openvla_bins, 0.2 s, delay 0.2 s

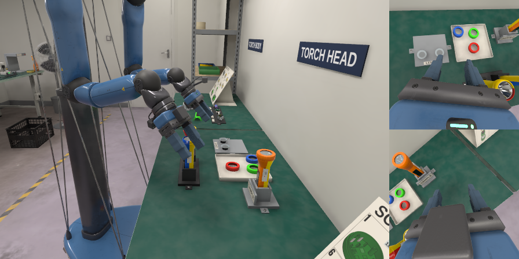R -6 54 677, 56 82 -4, -50 30 -81, 66. L 59 -59 1083, 63 77 9, -29 34 -90, 53. Base. Camera 511, 2 -93 -36

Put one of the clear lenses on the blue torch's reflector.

128 128 128 128 128 128 179 145 138 161 128 108 121 145 128 128 128
